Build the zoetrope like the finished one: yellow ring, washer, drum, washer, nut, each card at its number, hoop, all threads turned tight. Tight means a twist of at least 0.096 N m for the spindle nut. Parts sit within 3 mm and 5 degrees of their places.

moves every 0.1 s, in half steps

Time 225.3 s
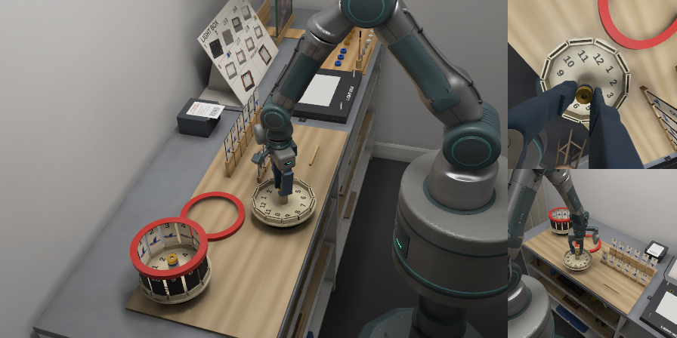C541 R497767539499600500468499595026e547623524

hold
R503498499500500500510
hold
hold
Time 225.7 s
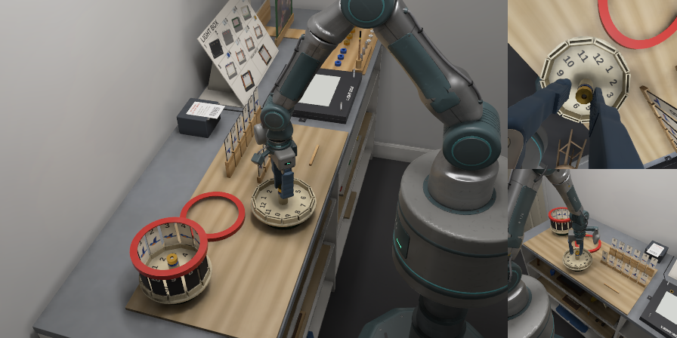C541 R497767539499600500468499595036e547623524

hold
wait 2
R502484501
R501470503500500500480
R499456508500494500500
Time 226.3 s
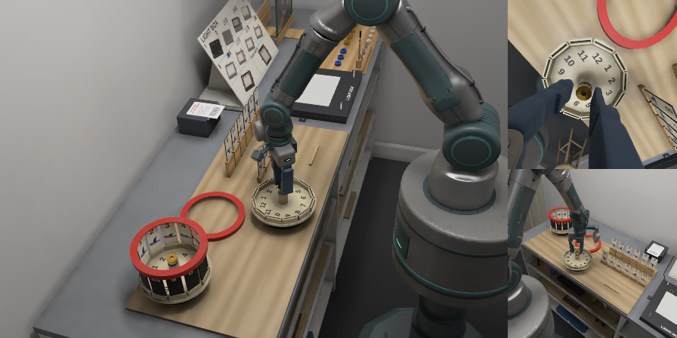C541 R497763539500600500468500595024e549622524

R502454513500482500500
R501462532500454500500
R505476552500428500500
R505488570501404498500
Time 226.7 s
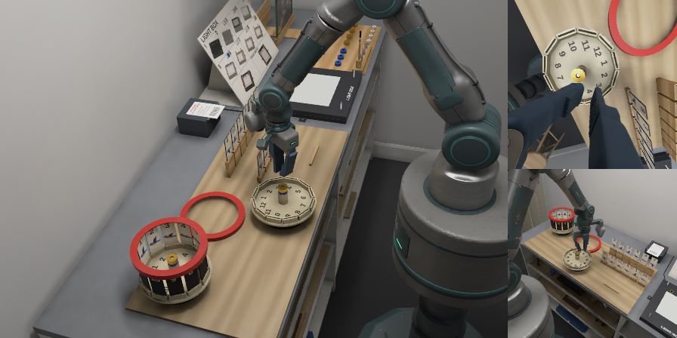C541 R497757547500600500436500577016e553620525

R507490581501390498500
R507492583500384500500
R507490584500382500500
R507492583500382500500
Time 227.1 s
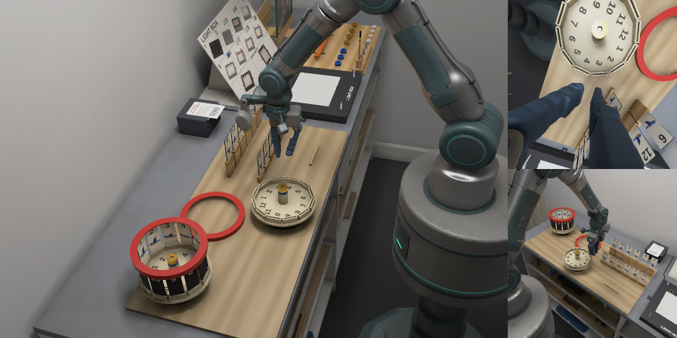C541 R498756564500600500400500508016e554621533

R507490584502382500500
R506490584502382500500
R507490584502382500500
R506492582500382500500
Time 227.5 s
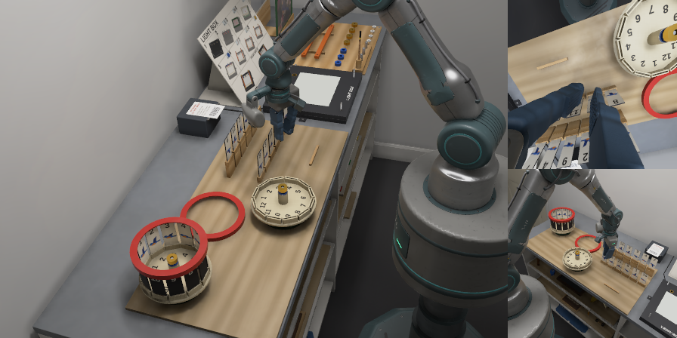C541 R499754581500600500426500433016e555624541

R508490583500382500500
R506490583501382499500
R507490584503382501500
R508492582502382499500
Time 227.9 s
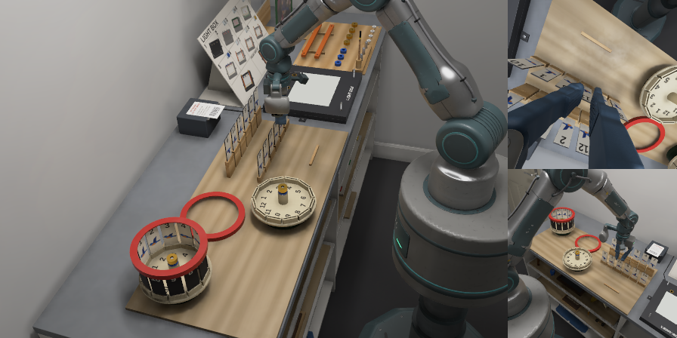C541 R499753598500600500499500400016e555628550

R507490582500382500500
R507490581500384500500
R507490580502388501500
R506492572502400501500
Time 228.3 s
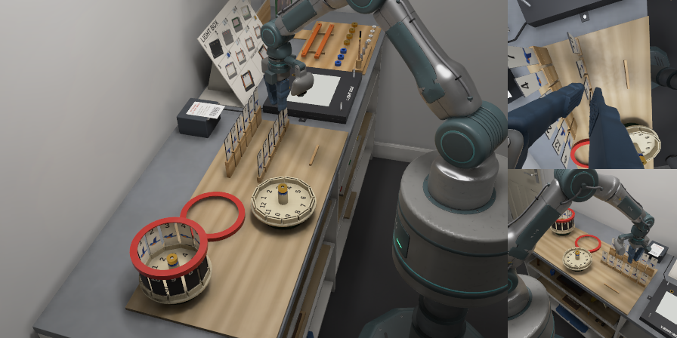C541 R500752615500600499570500429016e556633558

R506494559503414500500
R504502544503434500500
R503510531502452499500
R504516516500474500500
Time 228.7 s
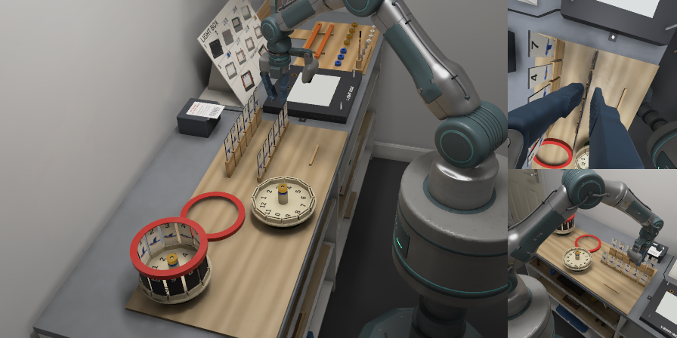C541 R501753624500600500594499465016e555638564

R502518506
R501512497
R502504495
hold
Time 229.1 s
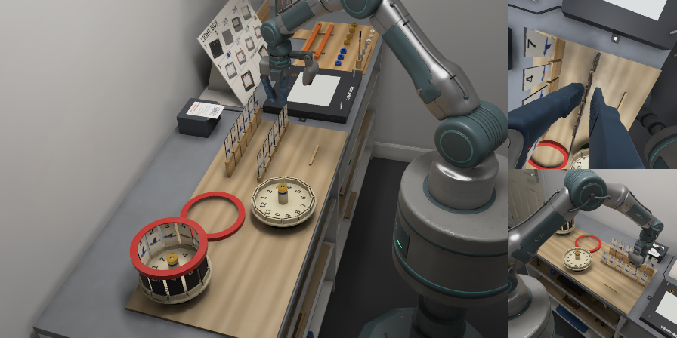C541 R501756624500600500594500466016e555640565

hold
R502498499
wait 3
R501512497502498499500
R501532496
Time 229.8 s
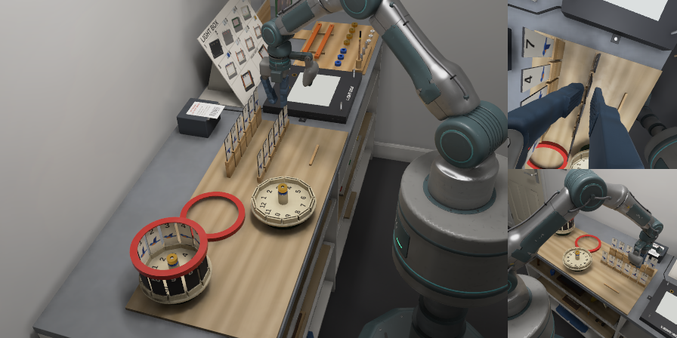C541 R501757624500600500594500467016e554640565

R499554496500498500500
R499562498501498502500
R499552498
R499532498
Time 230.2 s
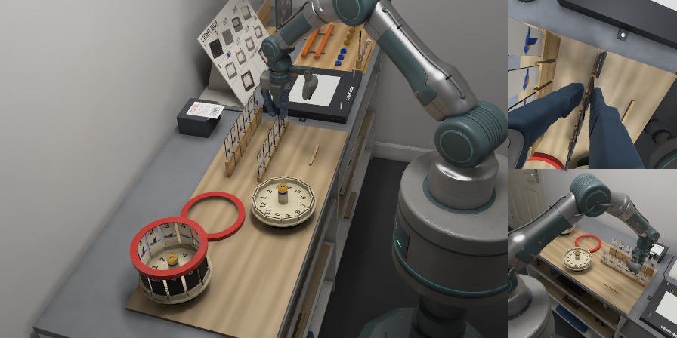C541 R500769624500600500595500468016e551646568

R497512499
hold
hold
R503496497500500500484
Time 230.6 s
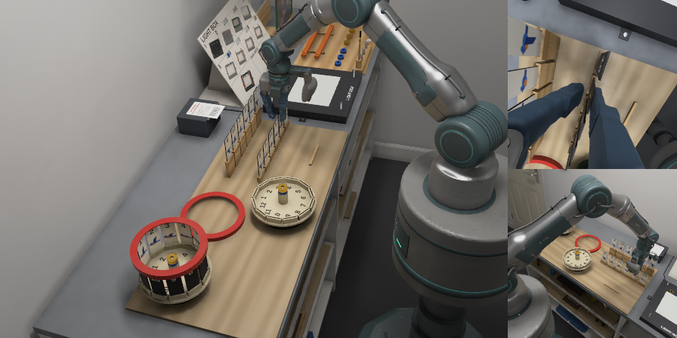C541 R500770624500600501595500468016e551647569

hold
hold
hold
hold
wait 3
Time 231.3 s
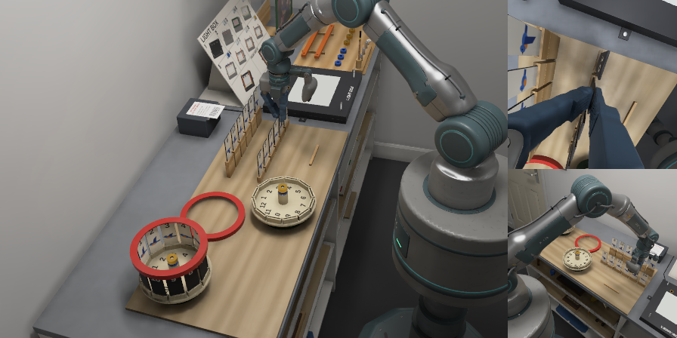C541 R500770624500600500595500468002e551647569

R502482499
R502466499
R502444499
R501430497
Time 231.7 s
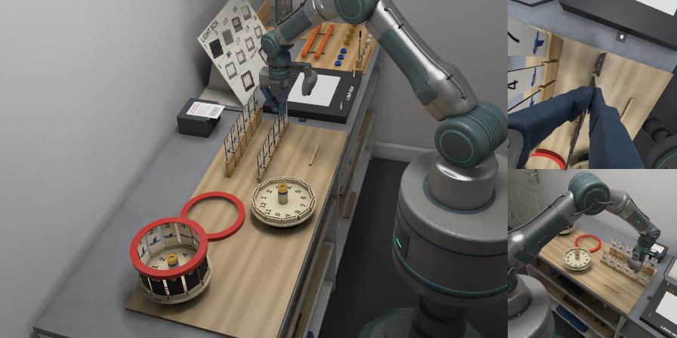C541 R500763624500600500595500468002e552644567

R501406497
R500392494
R498396482
R493416460497500499500
